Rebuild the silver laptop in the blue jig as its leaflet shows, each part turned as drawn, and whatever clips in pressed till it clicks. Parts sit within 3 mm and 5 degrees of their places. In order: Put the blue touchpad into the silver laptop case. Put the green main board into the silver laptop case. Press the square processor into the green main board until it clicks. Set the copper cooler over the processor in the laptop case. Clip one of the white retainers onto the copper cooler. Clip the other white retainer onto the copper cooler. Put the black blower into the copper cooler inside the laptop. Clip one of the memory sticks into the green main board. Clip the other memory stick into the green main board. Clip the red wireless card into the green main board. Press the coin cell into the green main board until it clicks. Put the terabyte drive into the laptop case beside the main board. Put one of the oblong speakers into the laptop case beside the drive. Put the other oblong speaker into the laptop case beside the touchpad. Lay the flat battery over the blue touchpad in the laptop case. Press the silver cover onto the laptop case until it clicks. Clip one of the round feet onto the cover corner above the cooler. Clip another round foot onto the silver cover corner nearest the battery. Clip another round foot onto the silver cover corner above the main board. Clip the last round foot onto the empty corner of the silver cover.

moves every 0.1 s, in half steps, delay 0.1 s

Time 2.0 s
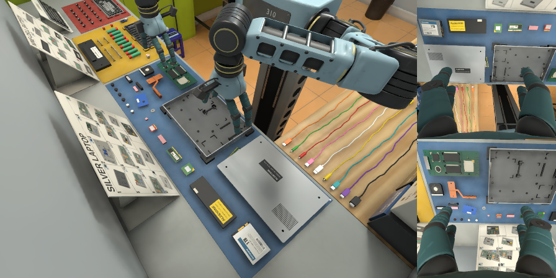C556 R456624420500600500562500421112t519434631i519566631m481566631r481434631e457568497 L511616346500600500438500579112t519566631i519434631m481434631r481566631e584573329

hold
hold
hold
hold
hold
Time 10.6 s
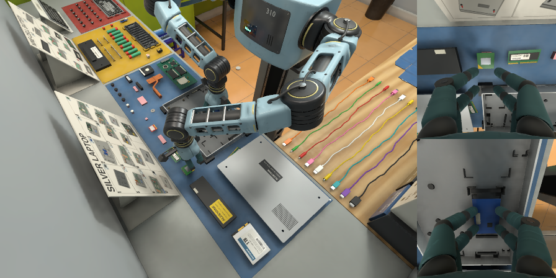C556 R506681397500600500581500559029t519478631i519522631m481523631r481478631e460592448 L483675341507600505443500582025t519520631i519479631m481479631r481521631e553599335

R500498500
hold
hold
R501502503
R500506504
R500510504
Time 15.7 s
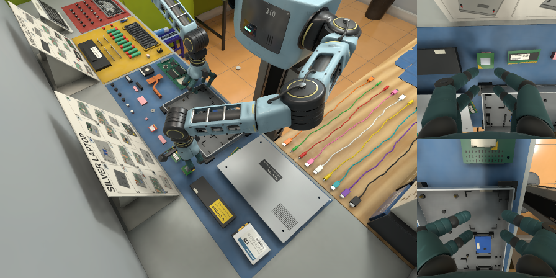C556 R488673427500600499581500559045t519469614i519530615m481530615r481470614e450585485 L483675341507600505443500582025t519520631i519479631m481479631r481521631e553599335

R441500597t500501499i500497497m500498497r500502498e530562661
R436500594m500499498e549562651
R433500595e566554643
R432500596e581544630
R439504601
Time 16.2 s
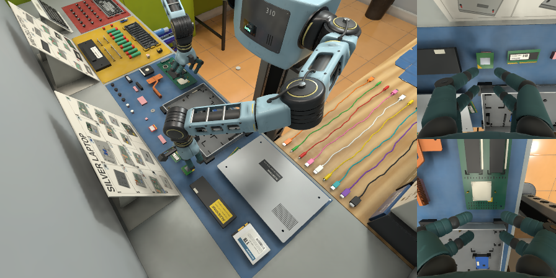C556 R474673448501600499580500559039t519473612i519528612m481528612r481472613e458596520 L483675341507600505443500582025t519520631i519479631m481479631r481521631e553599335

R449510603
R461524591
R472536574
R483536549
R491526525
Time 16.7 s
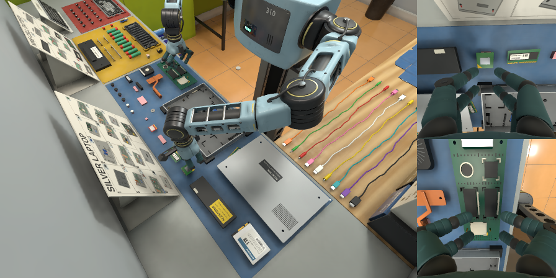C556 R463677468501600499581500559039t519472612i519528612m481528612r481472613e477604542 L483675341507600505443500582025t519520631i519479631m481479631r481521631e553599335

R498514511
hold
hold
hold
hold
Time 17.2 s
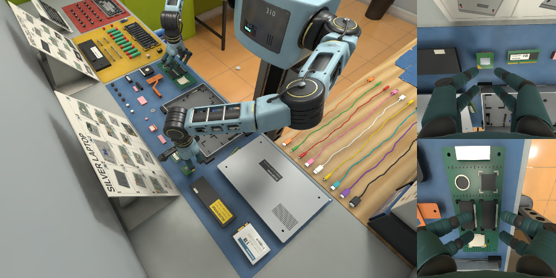C556 R462681472500600500581500559039t519472612i519528612m481528612r481472613e480604543 L483675341507600505443500582025t519520631i519479631m481479631r481521631e553599335

hold
hold
R504498498
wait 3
R501506498
R500514500
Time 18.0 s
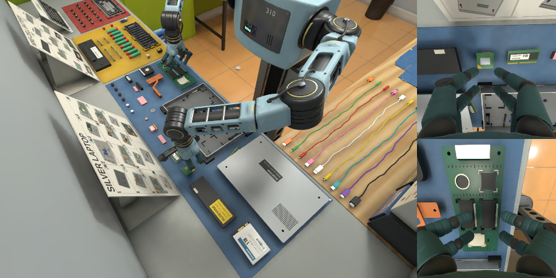C556 R462680471500600500581500559039t519472612i519528612m481528612r481472613e479604543 L483675341507600505443500582025t519520631i519479631m481479631r481521631e553599335

R500522500
R502526501
R503526499
R503526499
R503520499
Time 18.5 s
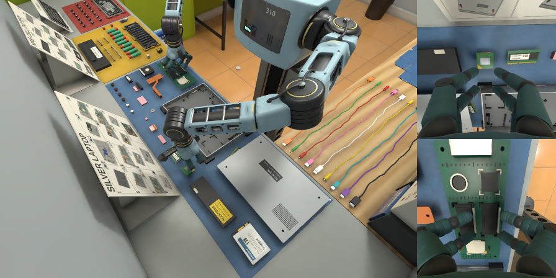C556 R462686471500600500581500559039t519472612i519528612m481528612r481472613e477604541 L483675341507600505443500582025t519520631i519479631m481479631r481521631e553599335

R502514501
R502508501
hold
R503502499500502500500
hold
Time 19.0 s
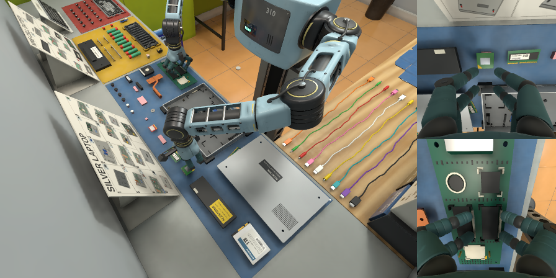C556 R462688471500600500581500559039t519472612i519528612m481528612r481472612e476604540 L483675341507600505443500582025t519520631i519479631m481479631r481521631e553599335

hold
Rt500503497i500497497m500497497r500503497
Rt500509497i500491497m500491497r500509497
R502502501t500509498m500491498
Rt500503498i500494497m500494497r500506497
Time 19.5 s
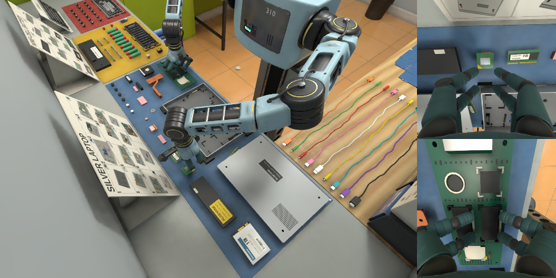C556 R462688471500600500581500559034t519476610i519525611m481526611r481476610e476604540 L483675341507600505443500582025t519520631i519479631m481479631r481521631e553599335

Rt500507495i500487492m500487492r500512493
Rt500511492i500482488m500481488r500517489
Rm500482489r500517489
hold
R502496501
R503490499
R506476490
R509460475
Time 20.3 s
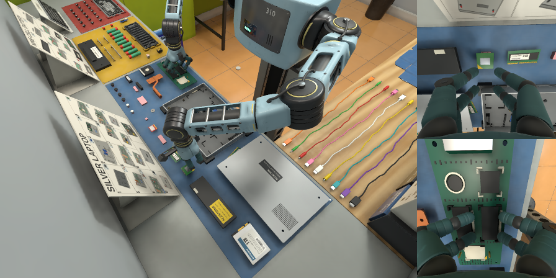C556 R462688471500600500581500559033t519476610i519525611m481525611r481476610e476604540 L482675341507600505443500582025t519520631i519479631m481479631r481521631e553599335

R516450444
R526448414
R531460387
R535474370
R538486361
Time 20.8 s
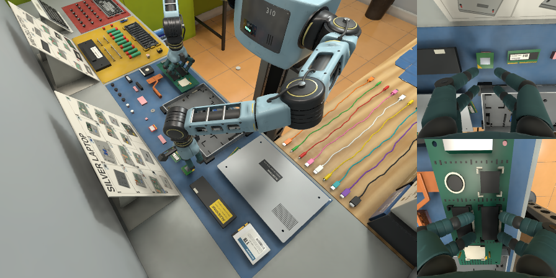C556 R466679455500600501581500559033t519476610i519525611m481525611r481476610e465601530 L483675341507600505443500582025t519520631i519479631m481479631r481521631e553599335

R540494358
R543496357
R543498357
R543498357
R539498359
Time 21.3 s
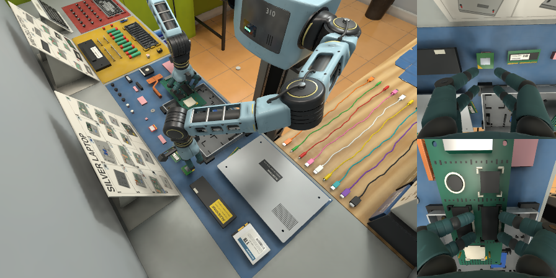C556 R474678424500600501581499559033t519476610i519525611m481525611r481476610e449598495 L483675341507600505443500582025t519520631i519479631m481479631r481521631e553599335

R537502370
R533510388
R524522421
R515532450
R505530477
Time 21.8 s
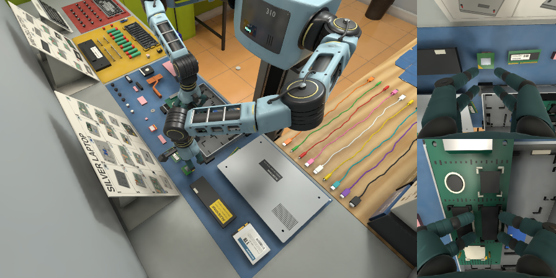C556 R481680399500600501581499559033t519476610i519525611m481525611r481476610e451602467 L483675341507600505443500582025t519520631i519479631m481479631r481521631e553599335

R500522493
R500512500
hold
R502500501
hold
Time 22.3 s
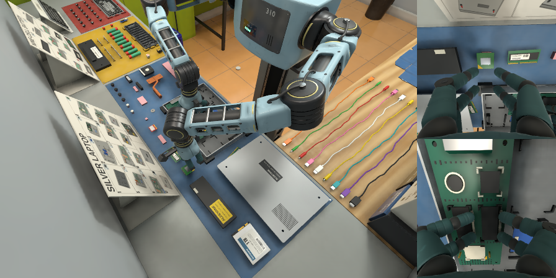C556 R481684397500600500581500559033t519476610i519525611m481525611r481476610e452604464 L483675341507600505443500582025t519520631i519479631m481479631r481521631e553599335

hold
hold
hold
R500498504
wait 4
R503502499
R504506500499498502500
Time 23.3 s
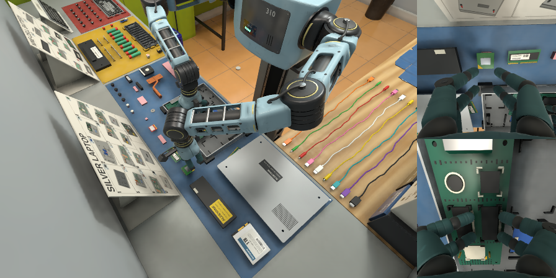C556 R481684398500600500581500559033t519476610i519525611m481525611r481476610e452604464 L483675341507600505443500582025t519520631i519479631m481479631r481521631e553599335

R504508500
R503510502
R502510501
R502510501
R502508501
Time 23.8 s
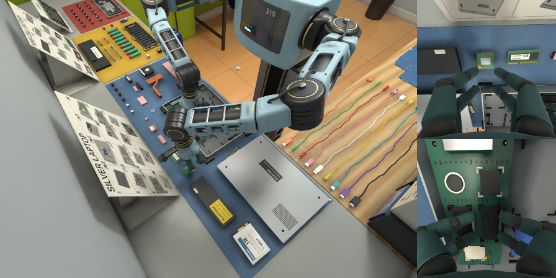C556 R482686397500600500581500559033t519476610i519525611m481525611r481476610e452605463 L483675341507600505443500582025t519520631i519479631m481479631r481521631e553599335

R502508501
hold
hold
hold
Rt500509495i500486492m500486492r500513492 L500508500498498499500
R500500500t500503499i500495498m500495498r500505498 L499518497498494499500
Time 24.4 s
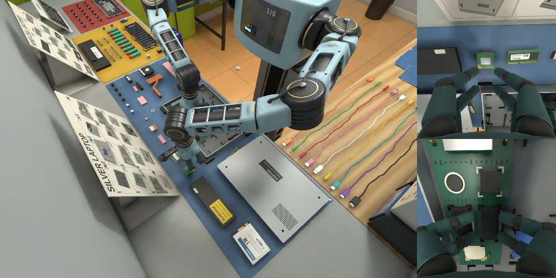C556 R482687397500600500580500559033t519475610i519525610m481525610r481476610e453606463 L483675341507600505443500582025t519520631i519479631m481479631r481521631e553599335

Rt500499501i500501501m500501501r500499501 L499526497
R502498501t500498502i500502502m500502502r500498502 L501530498
R502498501 L503532499
R502496501500500500500r500499501 L503534502
R502494501 L502526501
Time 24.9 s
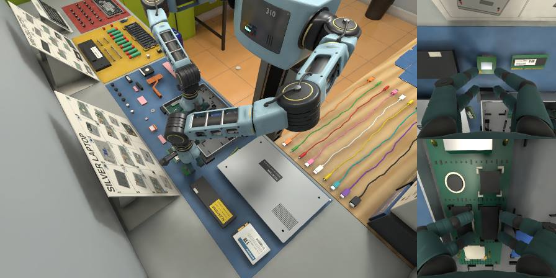C556 R482687397500600500580500559036t519474611i519526611m481526611r481474611e453606463 L482681340507600505441500581025t519520631i519479631m481479631r481521631e551602336

R501490503 L502516501
R500480504t500499500r500499500 L502508501
R497472508500496500500m500500499
R482462524500482500500
R464460546500464500500r500499500
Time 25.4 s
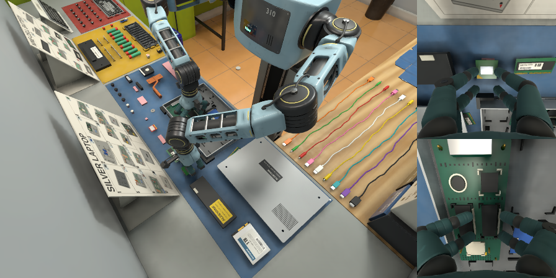C556 R481684398500600500580500560038t519473612i519527612m481527612r481474612e452605464 L482684340507600505441500581025t519520631i519479631m481479631r481521631e551603336

R437470576500440500500m500501500
R420486601502422501500e481474616
R406496618502410501500e489480633
R400498624502404501500e502486639 Lt500501500i500500499
R398500627502400501500e515490637 Le496504502
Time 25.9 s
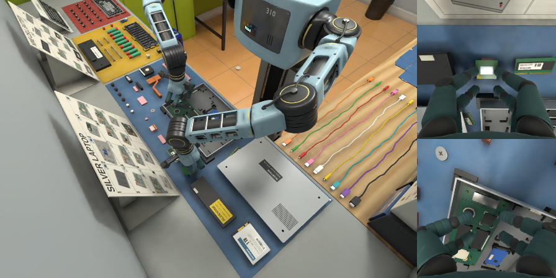C556 R468679414500600499546501589038t519473612i519527612m481527612r481473612e448599485 L482684340507600505441500581024t519520631i519479631m481479631r481521631e551603336

R398500627502400501500
R399500626502400501500
R403500623502404501500
R412502612502414501500
R426502595502428501500
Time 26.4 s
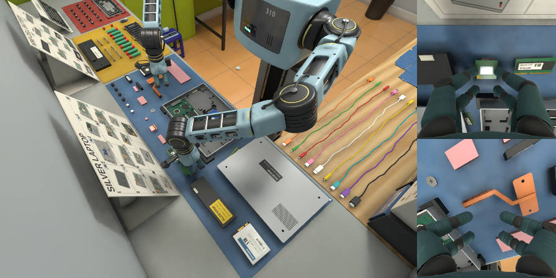C556 R445679442500600499472501596038t519473612i519527612m481527612r481473612e454598514 L482685341507600505441501581025t519520631i519479631m481479631r481521631e551604336

R450504563502450501500
R473504535503472502500
Li500501501
hold
R502500501 Lt500502501
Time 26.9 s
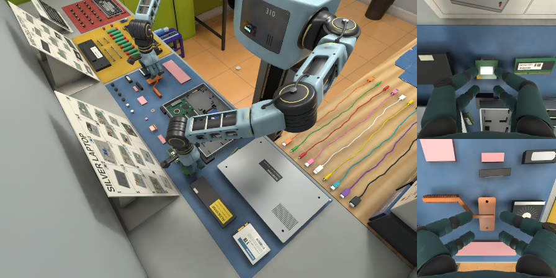C556 R434680455500600500440500580038t519473612i519527612m481527612r481473612e459600523 L482685341507600505441501581025t519520631i519479631m481479631r481521631e551604336

hold
hold
Lt500501500
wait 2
R504498498
hold
Li500500499
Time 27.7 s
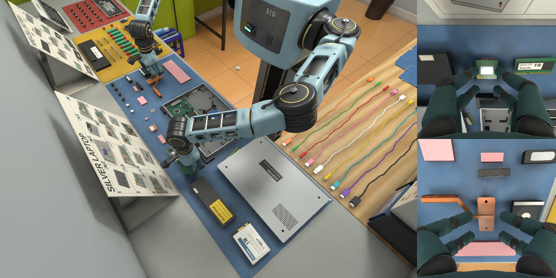C556 R434680455500600500440500580038t519473612i519527612m481527612r481473612e459600523 L482684341507600504441501581025t519521631i519480631m481479631r481521631e551604336

hold
Lt500500501
Lt500499500i500499500
Lt500495500i500508501m500506500r500494500
L503502499t500494500i500509501
Li500505500m500506500r500494500
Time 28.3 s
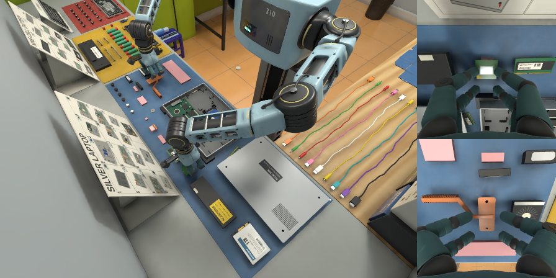C556 R435680455500600500440500580038t519473612i519527612m481527612r481473612e459600523 L482684341507600504441501581022t519519631i519481631m481482631r481519631e551604336

L504504500t500494500i500503500m500506500r500494500
Lt500495498i500509497m500507498r500493498
R501498498 Lt500490495i500516493m500513494r500487494
Lt500486494i500523490m500517491r500483491
Lt500486494m500513493r500487493
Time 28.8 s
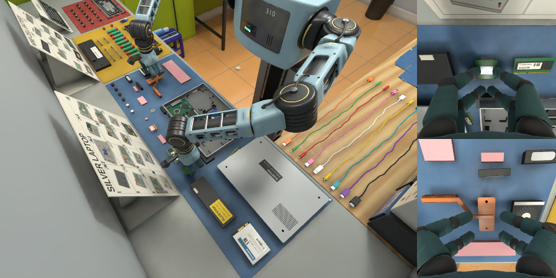C556 R434680455500600500440500580038t519473612i519527612m481527612r481473612e459600523 L482684341507600504441501581019t519518631i519483632m481493629r481507629e551603336

L503502499
L503498499
L503486502
L504468505
L507454519
L511448542
L518458576e507466497
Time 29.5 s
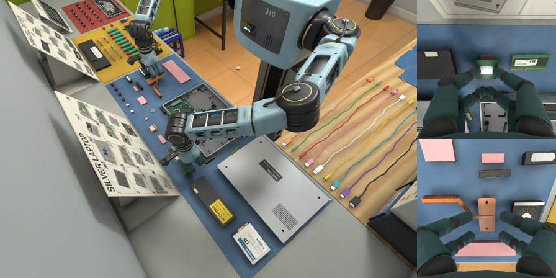C556 R434680455500600500440500580038t519473612i519527612m481527612r481473612e459600523 L483680342507600504441501581019t519517631i519483632m481494628r481506628e552601336

L526472609
L531488631
L533496642
L531506634
L528516617
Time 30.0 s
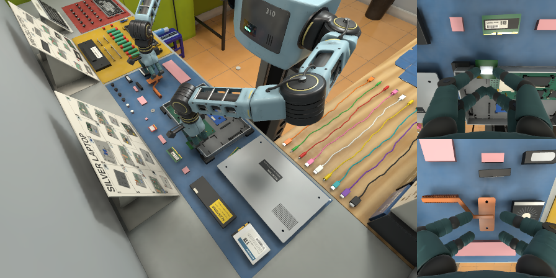C556 R434680455500600500440500580038t519473612i519527612m481527612r481473612e459600523 L487674365507600504441501581019t519517631i519483632m481494628r481506628e552595336

L522524585503500499500
L514522549
L508516521
hold
hold
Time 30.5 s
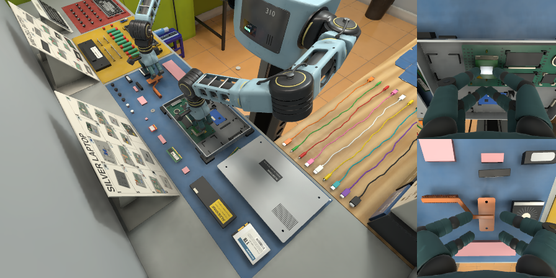C556 R434680455500600500440500580038t519473612i519527612m481527612r481473612e459600523 L491678382507600504441501581019t519517631i519483632m481494628r481506628e547597339

hold
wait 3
L504498500
hold
hold
hold
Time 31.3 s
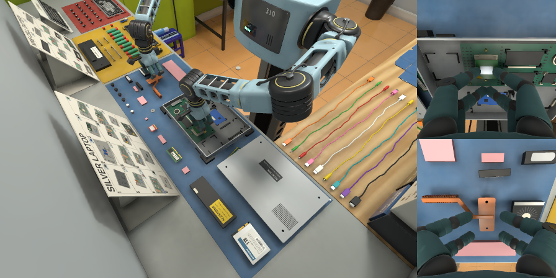C556 R434680455500600500440500580038t519473612i519527612m481527612r481473612e459600523 L491679382507600505441500581019t519517631i519483632m481494628r481506628e547597339

L500502496500498500500
L499506494
L500510496
L501510498
L503510499
L503510499
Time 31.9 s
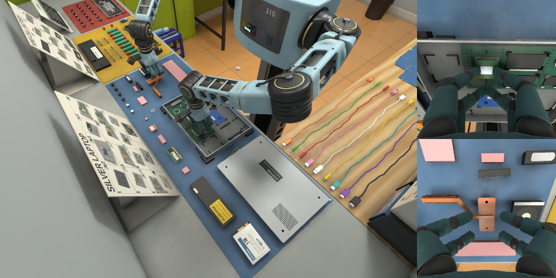C556 R434680455500600500440500580038t519473612i519527612m481527612r481473612e459600523 L491680382507600505440500580019t519517631i519483632m481494628r481506628e547598339

L503510499
L503508499
hold
L503504499502498501500
hold
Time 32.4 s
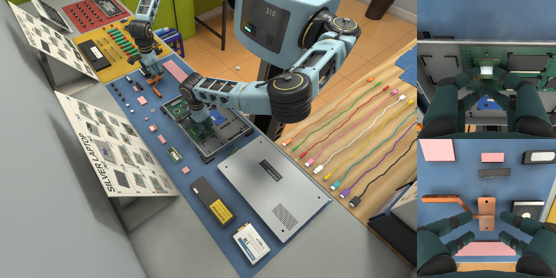C556 R434680455500600500440500580038t519473612i519527612m481527612r481473612e459600523 L491682382507600505440501580019t519517631i519483632m481494628r481506628e547599340

hold
L503504499500500500500
Lt500482492i500528486m500514492r500486492
L503508499t500472484i500542472m500528479r500472479
L503510499t500464477i500550458m500537467r500463467
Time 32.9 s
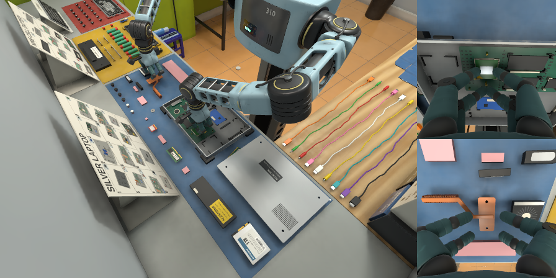C556 R434680455500600500440500580038t519473612i519527612m481527612r481473612e459600523 L491682382507600505440500580019t518517631i519483632m481495628r481505627e547599339

L503514499t500464476i500551456m500537466r500463466
L503518499
L503522499m500536466
L504526498
L504526498
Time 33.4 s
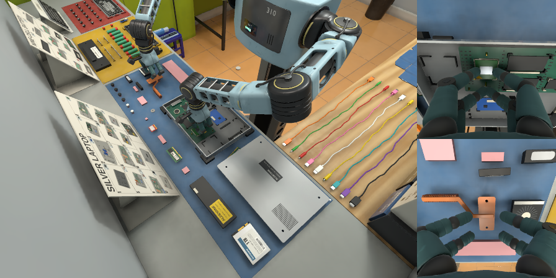C556 R435680455500600500440500580038t519473612i519527612m481527612r481473612e459599523 L491682382506600504440500580018t518517630i519482632m481495627r481505627e547599340

L504528498
hold
hold
R498508496t500503498i500498498m500497498r500503498 L503512499t500466480i500548462m500533471r500467471
R497514498 L504498498t500478490i500533482m500518488r500482488
R497522498i500498498m500497498 L504496498t500495499i500508497m500495502r500505502
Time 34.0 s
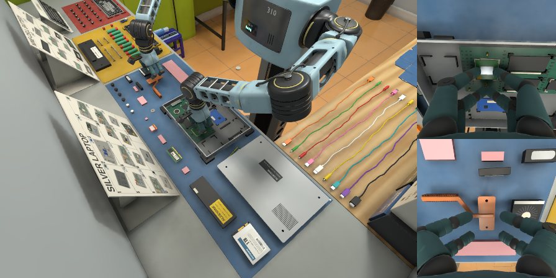C556 R435680455500600500440500580037t519473611i519527612m481527611r481473611e459600522 L491682382506600503439501580019t518518630i519483631m481495627r481505627e546599340

R501524498t500502499i500498498m500497499r500503499 L503494499t500501501i500498500m500486504r500514504
R504524500t500500499i500499499m500499499r500501499 Li500497500m500486504r500514504
R506524502t500504497i500493496m500493496r500507496 L504492500t500501501
R503520502t500501499i500499499m500499499r500501499 L504490500t500501500
R502516501 L503488499
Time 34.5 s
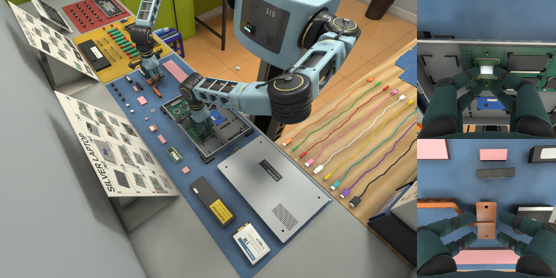C556 R434686455500600500440500580031t519476609i519523609m481523609r481477609e458601521 L491681381507600505440500580021t518519631i519481631m481483631r481517631e547599339

Rt500499501i500502501 L501484498
L503478495
Rm500501501 L504468479
L505464458501500498500
L508472424502500497500e533482478
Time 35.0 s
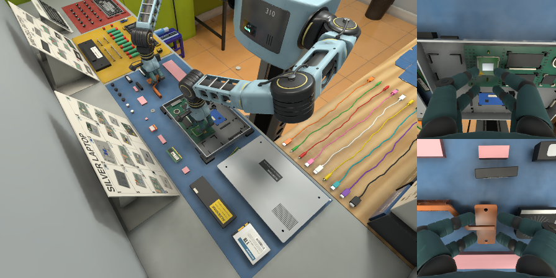C556 R434688455500600500440500580030t519477609i519523609m481523609r481478609e458601521 L491677380507600505440500580023t518519631i519480631m481481631r481519631e548597338

Re496494495 L510484395
L512494373503498495500
R503498499 L512498361503498495500
L513500357503498495500
L513498357503500495500
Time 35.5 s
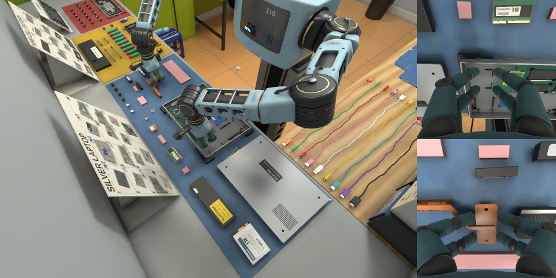C556 R434688455500600500440500580030t519477609i519523609m481523609r481478609e458600520 L493674358510599507439500579023t518519631i519480631m481481631r481519631e557595332

L513498359502500497500
L513498364502498497500
L510502383
L509506407499500497500
L506508442499500497500
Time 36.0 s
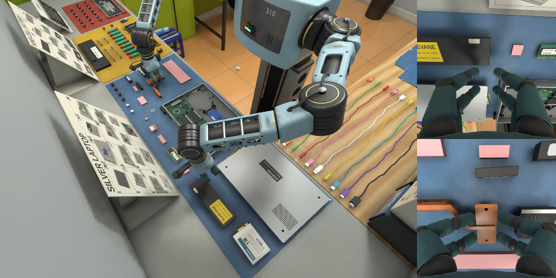C556 R434688455500600500440500580030t519477609i519523609m481523609r481478609e458600520 L495674328513599511438499579023t518519631i519480631m481481631r481519631e562598330

L505508470
hold
hold
hold
hold
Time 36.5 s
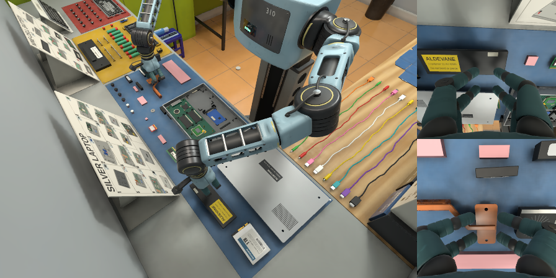C556 R434688455500600500440500580030t519477609i519523609m481523609r481478609e458600520 L496675320514598511438500579023t518519631i519480631m481481631r481519631e560600331

R503500499t500511500i500489500m500489500r500510500
Rt500502499i500496498m500496498r500504499
Rt500503500i500496500m500496500r500503500
R502502501t500501499m500498499r500501499
Rt500506497i500492496m500492496r500508496
Rt500510495i500487492m500487492r500513492
Rt500512493i500484489m500484489r500516489
R502500501
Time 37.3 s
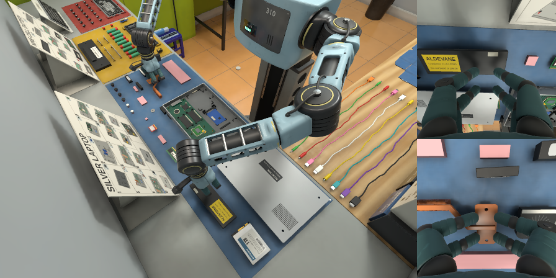C556 R434688455500600500440500580020t519482609i519518609m481518609r481482609e458600520 L496675320514598511438500579023t518519631i519480631m481481631r481519631e560600331

R502496501
R502490501
R503474499m500483488
R506458494
R518448478
R533448459
R552458429
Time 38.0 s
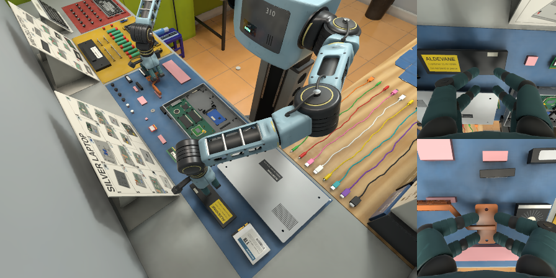C556 R435682454500600500440500580020t519482609i519518609m481518609r481482609e458599521 L496675320514598511438500579023t518519631i519480631m481481631r481519631e560600331

R568474404
R581486388e459486401
R588494380498500499500e461488383
R589498379e468490378
R591498378
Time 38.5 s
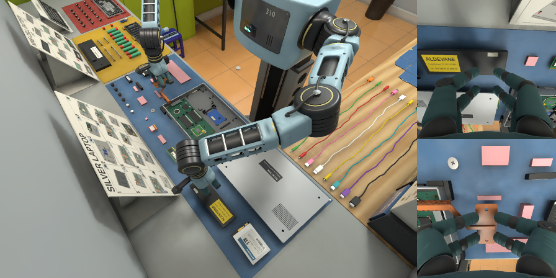C556 R449676433499600501440499580020t519482609i519518609m481518609r481482609e451597505 L496675320514598511438500579023t518519631i519480631m481481631r481519631e560600331

R590500377
R590498377
R590498377
R590500377
R589506379
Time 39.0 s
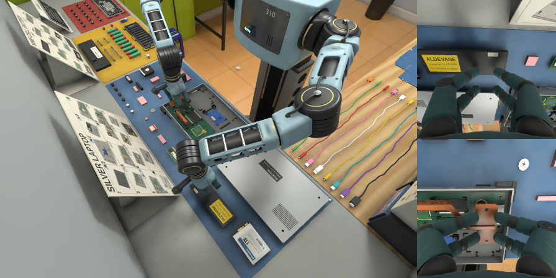C556 R468676406500600501440499580020t519482609i519518609m481518609r481482609e449597476 L496675320514598511438500579023t518519631i519480631m481481631r481519631e560600331

R585514384e548516372
R572526401e550522394
R556536422
R534536453
R517528477
